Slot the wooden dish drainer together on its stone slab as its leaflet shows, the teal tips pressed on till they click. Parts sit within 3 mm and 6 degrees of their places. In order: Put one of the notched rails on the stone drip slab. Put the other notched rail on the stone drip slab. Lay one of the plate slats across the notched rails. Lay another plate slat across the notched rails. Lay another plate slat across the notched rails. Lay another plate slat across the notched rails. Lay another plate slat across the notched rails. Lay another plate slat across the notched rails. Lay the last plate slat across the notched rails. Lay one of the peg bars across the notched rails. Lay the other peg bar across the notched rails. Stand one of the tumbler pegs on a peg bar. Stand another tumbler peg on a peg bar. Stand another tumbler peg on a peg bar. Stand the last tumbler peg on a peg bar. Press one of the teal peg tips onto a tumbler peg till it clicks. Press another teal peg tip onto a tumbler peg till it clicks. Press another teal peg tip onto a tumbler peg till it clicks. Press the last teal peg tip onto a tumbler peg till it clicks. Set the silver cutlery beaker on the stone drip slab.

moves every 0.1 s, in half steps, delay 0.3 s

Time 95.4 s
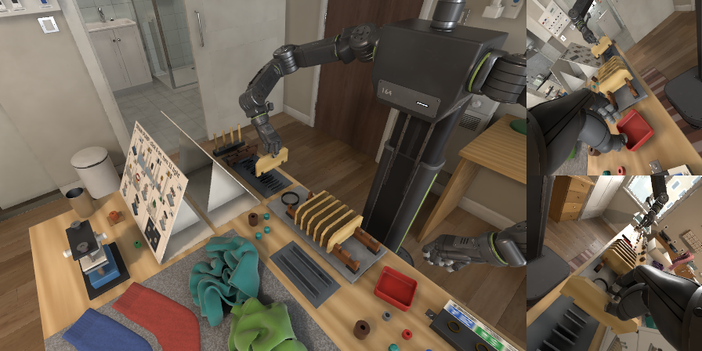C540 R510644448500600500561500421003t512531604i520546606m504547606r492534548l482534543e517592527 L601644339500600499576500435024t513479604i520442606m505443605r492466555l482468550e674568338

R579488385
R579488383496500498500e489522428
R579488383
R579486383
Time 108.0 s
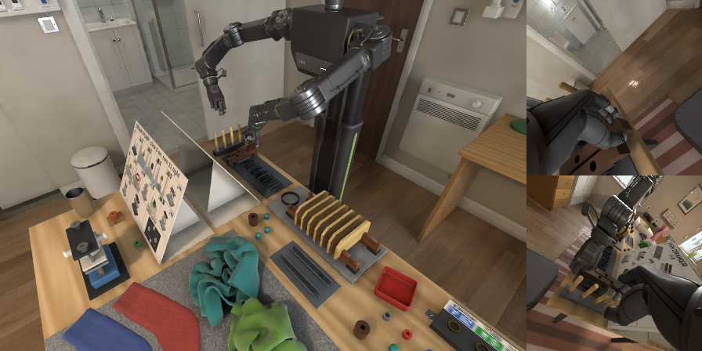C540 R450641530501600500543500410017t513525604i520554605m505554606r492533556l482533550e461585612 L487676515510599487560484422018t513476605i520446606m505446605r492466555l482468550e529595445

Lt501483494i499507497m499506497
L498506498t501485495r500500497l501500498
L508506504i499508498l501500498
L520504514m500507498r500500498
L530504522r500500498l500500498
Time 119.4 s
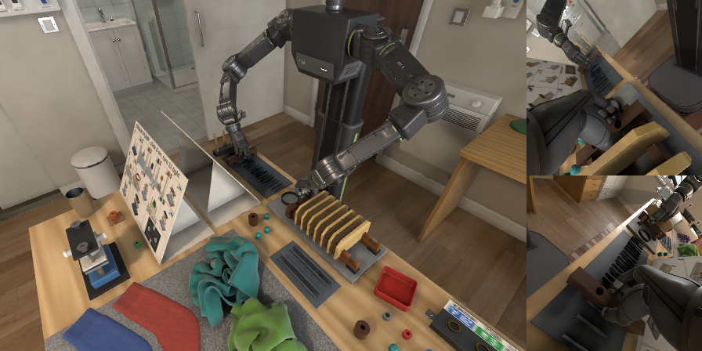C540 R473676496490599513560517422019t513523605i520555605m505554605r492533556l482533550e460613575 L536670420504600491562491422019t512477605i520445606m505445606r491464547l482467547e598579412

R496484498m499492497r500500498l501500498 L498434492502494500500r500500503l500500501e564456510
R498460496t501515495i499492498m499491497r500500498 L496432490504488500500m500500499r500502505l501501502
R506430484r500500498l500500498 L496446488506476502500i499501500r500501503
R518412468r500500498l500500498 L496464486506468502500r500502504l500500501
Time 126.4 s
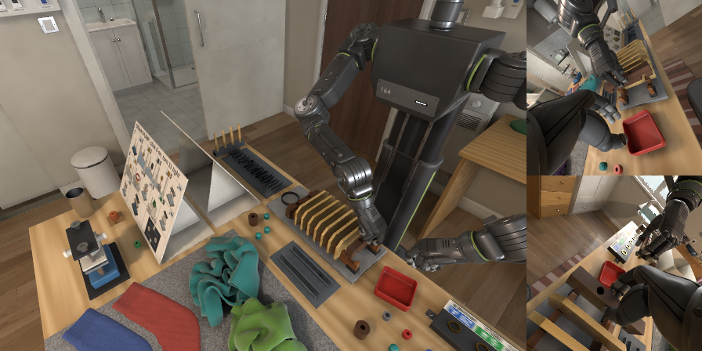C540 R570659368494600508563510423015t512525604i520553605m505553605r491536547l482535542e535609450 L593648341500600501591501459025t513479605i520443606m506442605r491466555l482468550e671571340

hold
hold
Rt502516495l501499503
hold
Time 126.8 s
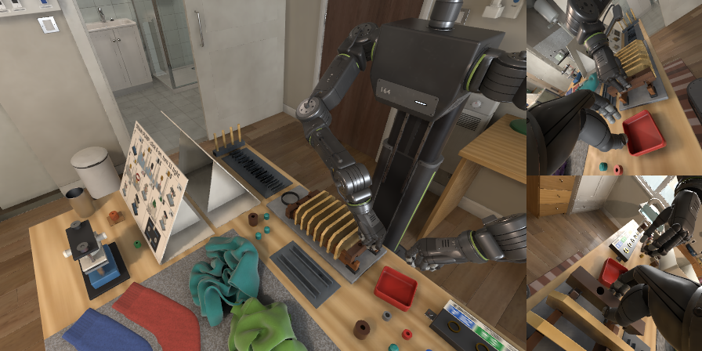C540 R570661368494600507562509422015t512525604i520553605m505553605r491536547l482535542e535610450 L593648341500600501591501459025t513479605i520443606m506442605r491466555l482468550e671571340

hold
Rl501499502
hold
hold
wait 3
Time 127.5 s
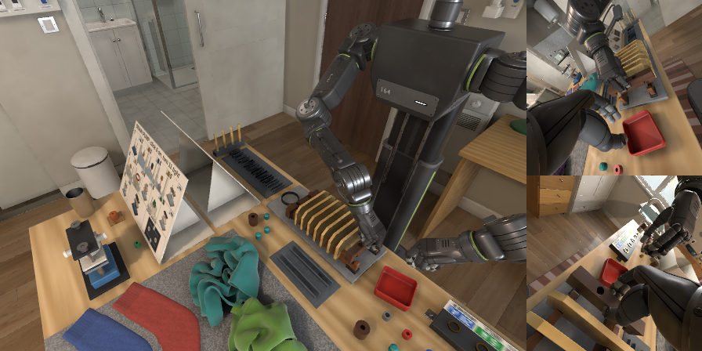C540 R570661368494600507562509422015t513525604i520553605m505553605r491537547l483533546e535610450 L593648341500600501591501459025t513479605i520443606m506442605r491466555l482468550e671571340

R496510494
R496516492
R496520492502502500500
R496522494
R496522494
R496522494
R496522496
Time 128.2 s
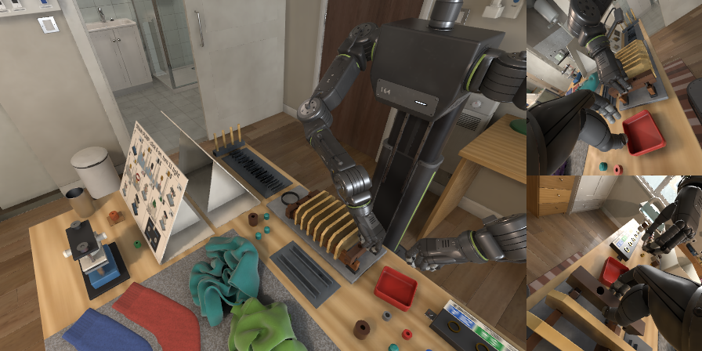C540 R570663368494600508562510422015t513525604i520553605m505553605r491537547l483533546e536611450 L593648341500600501591501459025t513479605i520443606m506442605r491466555l482468550e671571340

R496524496
R498526496500500502500
R498526494500500504500
R496526494
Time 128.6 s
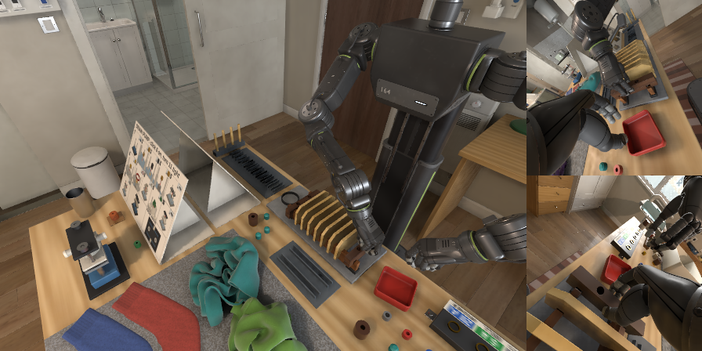C540 R570666368494600508562510422015t513525604i520553605m505553605r491537547l483533546e537612449 L593648341500600501591501459025t513479605i520443606m506442605r491466555l482468550e671571340

R496522494502498504500
hold
hold
R496506496500500500500
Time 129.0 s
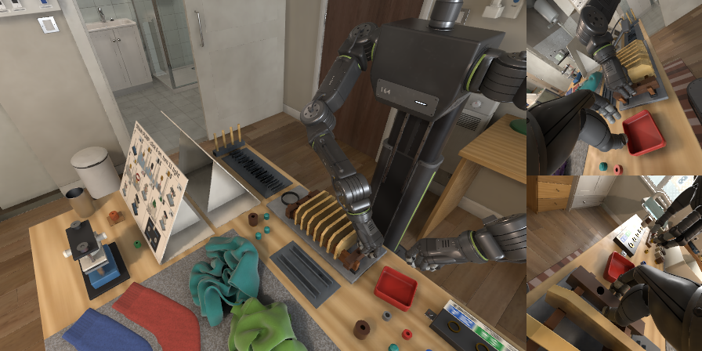C540 R570670367492599508561511422015t513525604i520553605m505553605r491537547l483533546e539613449 L593648341500600501591501459025t513479605i520443606m506442605r491466555l482468550e671571340

hold
hold
hold
Rt501508498i499496499m500496499l500499501
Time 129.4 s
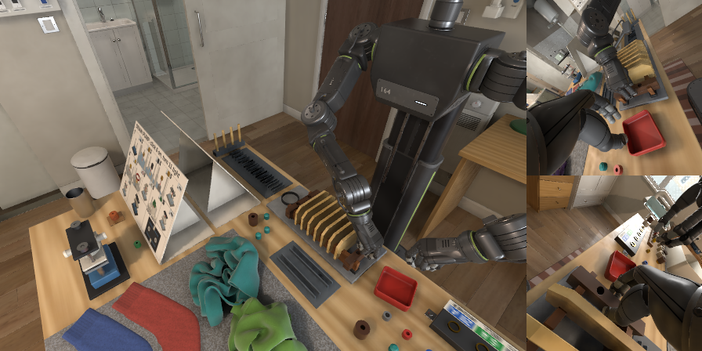C540 R570670367491599508562512422015t513525604i520553605m505553605r491537547l483533546e539613449 L593648341500600501591501459025t513479605i520443606m506442605r491466555l482468550e671571340

Rt500499500i500499500m500499500l500500501
R494504496i500501500m500501500l500501500
R494500496l500501499
R494484496e478490510
R496464496
R496446496
R494438498
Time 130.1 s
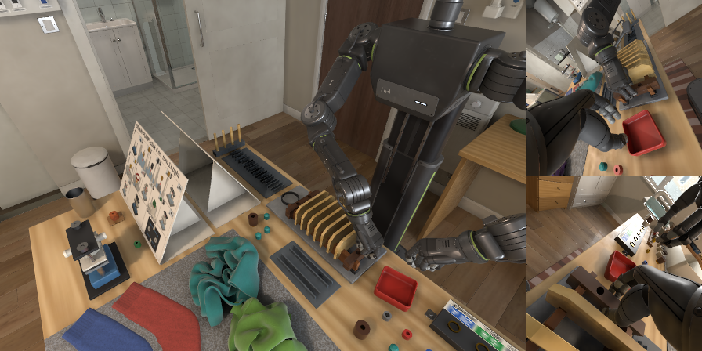C540 R570670367491599508562512422019t513523604i520555605m505554606r491537547l482534546e539612449 L593648341500600501591501459025t513479605i520443606m506442605r491466555l482468550e671571340

R488432504m500501500r500500502l500500501
R480434516502502500500r500498505
R462450534500514500500t500500501i500501501r500497505
R448474554500526500500r500499504l500500501
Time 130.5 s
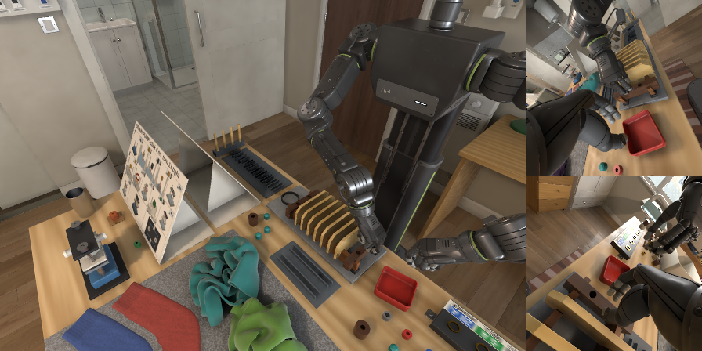C540 R570660368491599508562512422018t513524604i520554605m505554605r491537547l482534546e534608449 L593648341500600501591501459025t513479605i520443606m506442605r491466555l482468550e671571340

R429492573498538500500t500499500r500501503
R415500587498542500500r500500503l500500501
R407502597498544498500r500500502l501500501
R405502601498546498500l501500501e449500634
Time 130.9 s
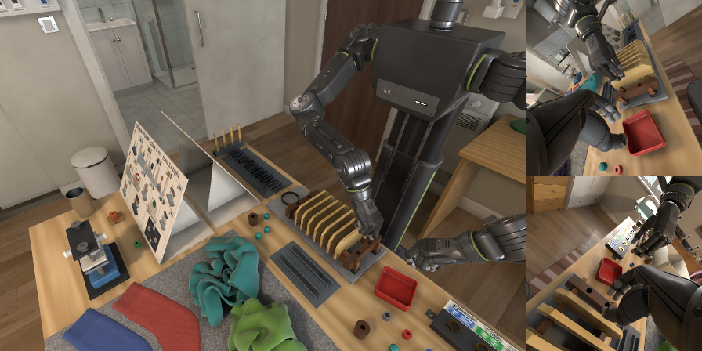C540 R564652374491599508554511417019t513524605i520555606m505555605r491534552l481534547e526608459 L593648341499600501591501459025t513479605i520443606m506442605r491466555l482468550e671571340

R405502603498546500500r500499501l500500501
R403502603500546500500l500500501
R403504603500546500500l500500501
R403504603500546500500
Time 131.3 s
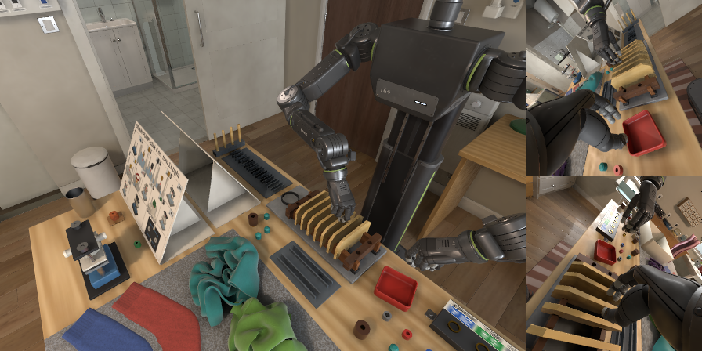C540 R549652390494600508531509405020t513523604i520555606m505555605r491535554l482534548e517608479 L593648341499600501591501459025t513479605i520443606m506442605r491466555l482468550e671571340

R403504603498546500500
R401502603498546500500l500500501
R403504605498546500500
R403504605500546500500
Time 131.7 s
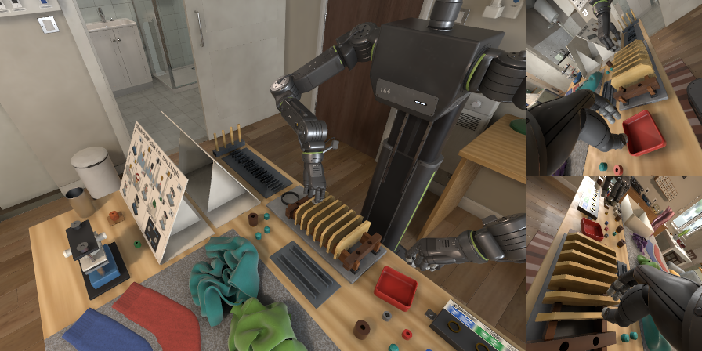C540 R534651408496600508504508400020t513523604i520555606m505555605r492534555l482533549e514606500 L593648341499600501591501459025t513479605i520443606m506442605r491466555l482468550e671571340

R401502605500546502500l501499500
R401502603500546502500l501499500
R401502603498546502500e521430614 L498504496
R403502603498546500500
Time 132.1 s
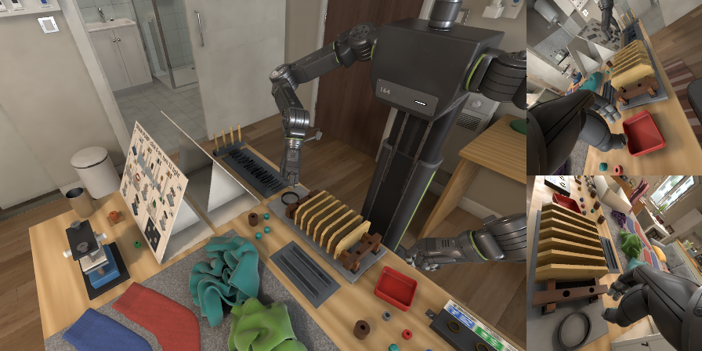C540 R518651425498600507478506403020t513523604i520555606m505555605r492534555l482533550e515601518 L593648341499600501591501459025t513479605i520443606m506442605r491466555l482468550e671571340

R401502603498546500500
R401502605498548500500
R401502605498548502500
R401502605498548502500
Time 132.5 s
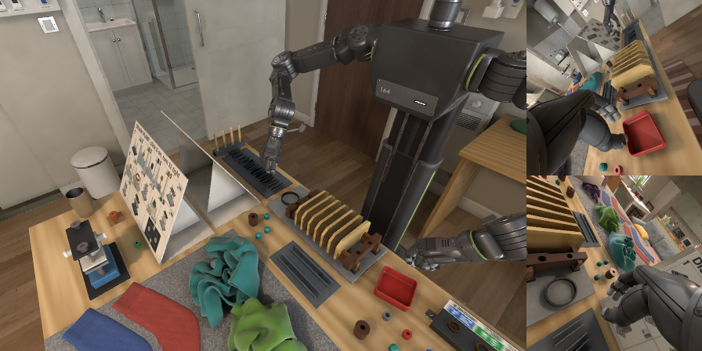C540 R503650443499600506453505412020t513523604i520555606m505555605r492533555l482533550e518593532 L593648341500600501591501459025t513479605i520443606m506442605r491466555l482468550e671571340

R401502605498546502500
R399502605498546502500
R399500605498546502500
R399500605498548502500
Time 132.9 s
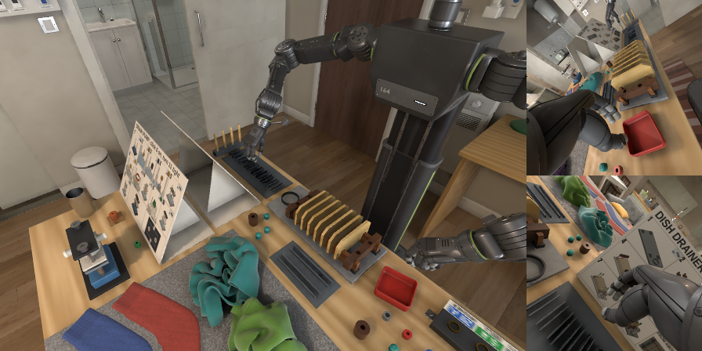C540 R487650461500600504431503428020t513523604i520555606m505555605r492533555l482533550e521585541 L593648341500600501591501459025t513479605i520443606m506442605r491466555l482468550e671571340

R399500605498548502500
R399500605498548502500
R399500607500546502500
R399500605500546502500
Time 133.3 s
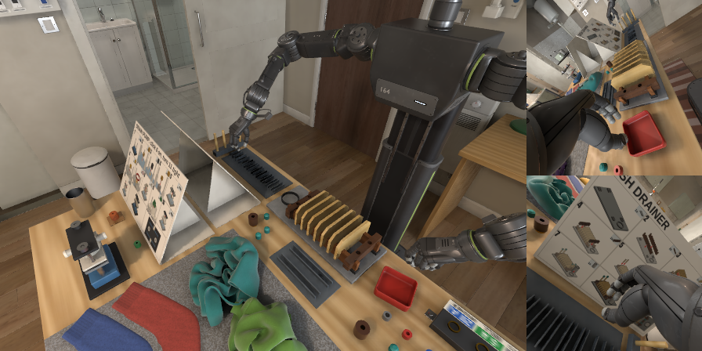C540 R472650478501600502414502449020t513523604i520555606m505555605r492533555l482533550e523580546 L593648341500600501591501459025t513479605i520443606m506442605r491466555l482468550e671571340

R401500603500546504500
R407502595498544504500
R423512577498536504500
R442526556500526502500
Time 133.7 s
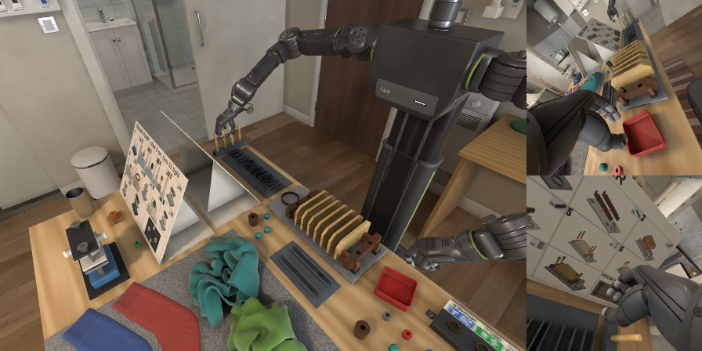C540 R456650496501600501404502473020t513523604i520555606m505555605r492533555l482533550e524579546 L593648341500600501591501459025t513479605i520443606m506442605r491466555l482468550e671571340

R462544532
R478556514
R486546506
hold
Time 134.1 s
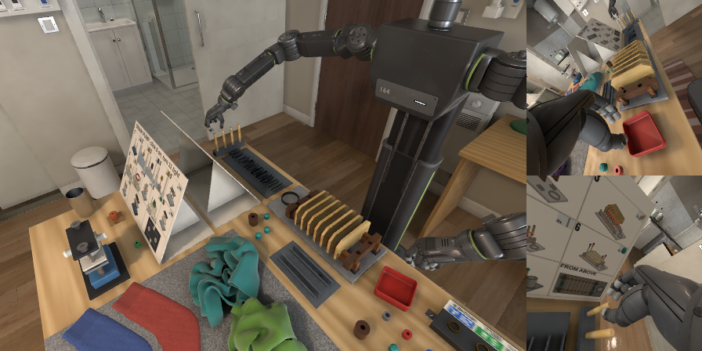C540 R445652508501600499400501493020t513523604i520555606m505555605r492533555l482533550e522582544 L593648341500600501591501459025t513479605i520443606m506442605r491466555l482468550e671571340

hold
hold
hold
R492506498t500502501i500496500m500497500
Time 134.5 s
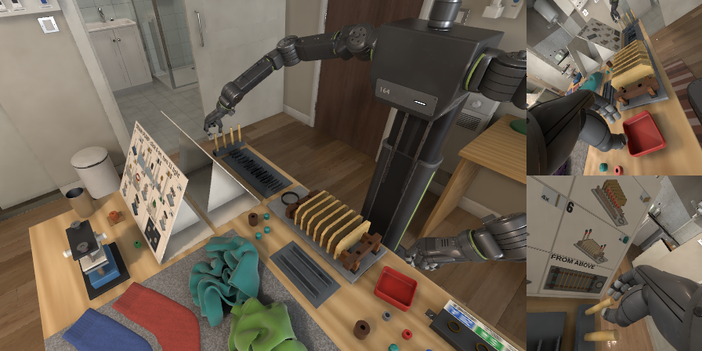C540 R444658509500600499400500494020t513523604i520555606m505555605r492533555l482533550e522585542 L593648341500600501591501459025t513479605i520443606m506442605r491466555l482468550e671571340

R492508496t500504501i500494500m500495500
Rt500505500i500494500m500495500
Rt500506500i500493500m500495500
Rt500506500i500493500m500495500
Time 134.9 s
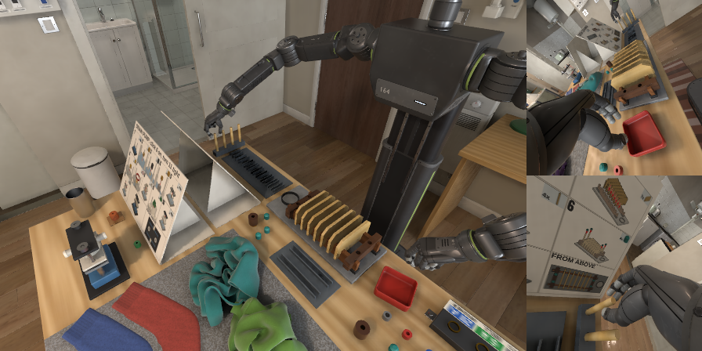C540 R444658509500600499400500494016t513524605i520552606m505553605r492533555l482533550e522586542 L593648341500600501591501459025t513479605i520443606m506442605r491466555l482468550e671571340

Rt500505500i500493500m500495500
Rt500503499i500497499m500499499
R492500502t501508497i499496498m500497498r500500499
R492482502t501514494i498495497m500494496r500500498l500500498
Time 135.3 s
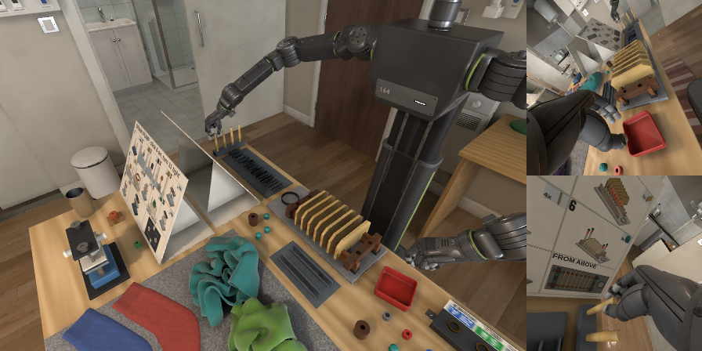C540 R444658508500600500400500494006t513529605i520546607m505548606r492533555l482533550e522586542 L593648341500600501591501459025t513479605i520443606m506442605r491466555l482468550e671571340

R494462500t502516495i499497498r500500497
R502448488500498502500t502513496i499499499m500495498l501500498
R514446474500494502500i500499498r500500498l501501498
R534456448500486502500r500500498
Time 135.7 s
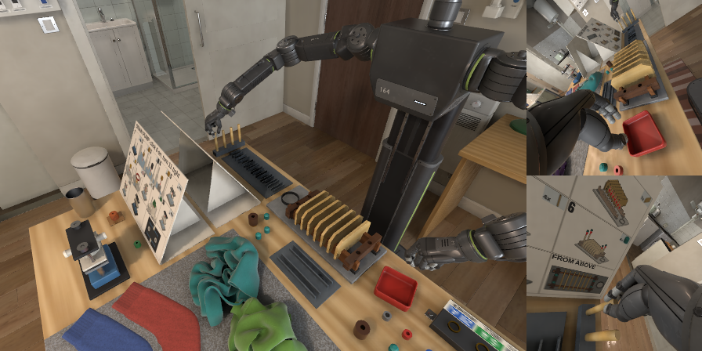C540 R444656509500600500400500494003t512529604i519543606m505548605r492533554l482533548e522584543 L593648341500600501591501459025t513479605i520443606m506442605r491466555l482468550e671571340

R555470426500476500500i499497497m499494497r500500498l500500498
R569482407498470500500t502513495i498495497m499492496r500500498l500500498
R577486399498468500500t502514495i498494498r500500498
R581486393498466500500r500500498l500500498
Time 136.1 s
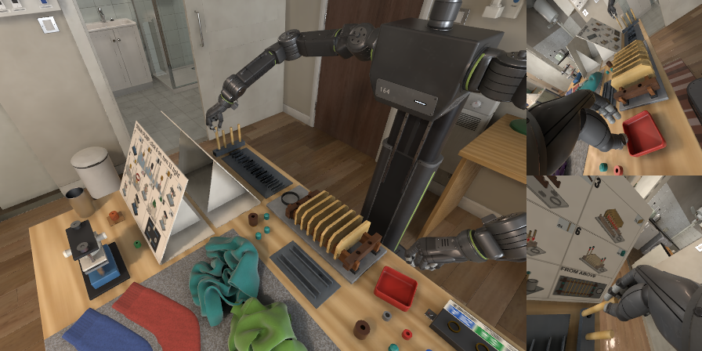C540 R450647502499600500401499487003t513531604i520545605m505549606r492533551l483533546e523579546 L593648341500600501591501459025t513479605i520443606m506442605r491466555l482468550e671571340

R583484391498466500500t501513495r500501498l500501498
R583486391498466500500m500491496
R583486391498466500500
R583486391498466500500
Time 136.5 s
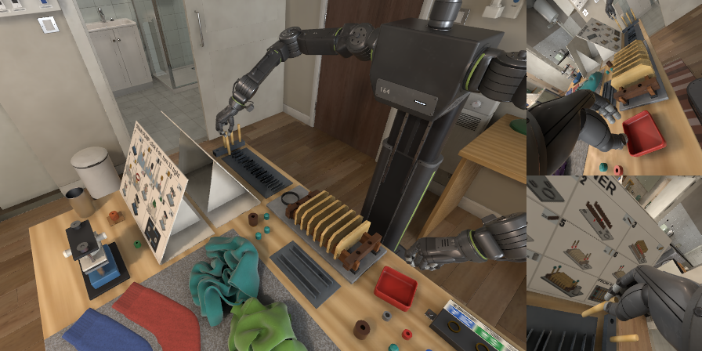C540 R464645485499600499405499469002t514532604i520545605m505548605r492533549l482533544e524578547 L593648341500600501591501459025t513479605i520443606m506442605r491466555l482468550e671571340

R583486391496466500500t500513495r500501499l500501499e498488500
R583484391496466500500
R583484391498466500500
R585486391498466500500
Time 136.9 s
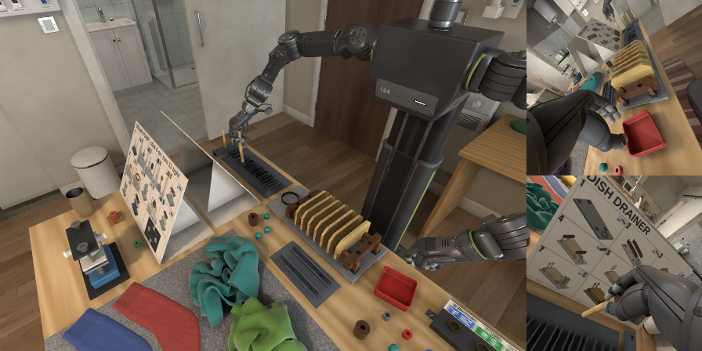C540 R479642467499600498413498451002t514532604i520545605m505548605r492534548l482534543e522582544 L593648341500600501591501459025t513479605i520443606m506442605r491466555l482468550e671571340

R583486391498466502500r499501499
R583486393498466502500
R583484393498468502500
R585486391498468500500e482534444
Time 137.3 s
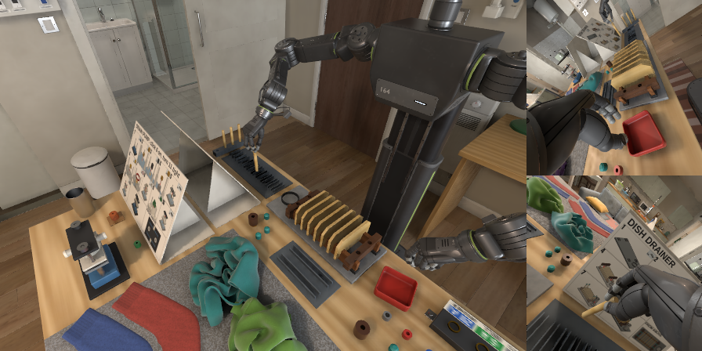C540 R494639449499600497424497435002t514532604i520545605m505548605r492535547l482535542e519588536 L593648341500600501591501459025t513479605i520443606m506442605r491466555l482468550e671571340

R583486391498468500500e482534434
R585486391498466500500e483532426
R585486393498466500500t499512495m500491495
R585484393498466500500
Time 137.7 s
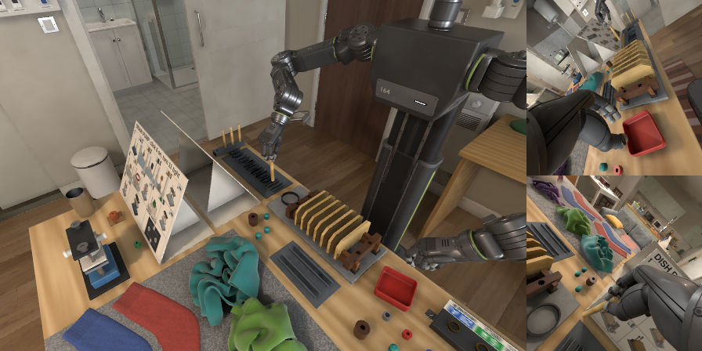C540 R509636431499600496438496422002t514532604i520545605m505548605r491536547l482535542e515596523 L593648341500600501591501459025t513479605i520443606m506442605r491466555l482468550e671571340

R585484391498466500500e485510402
R585486391498466500500e481490398
R585486391498466502500e481476394
R585486391498466500500e487472390
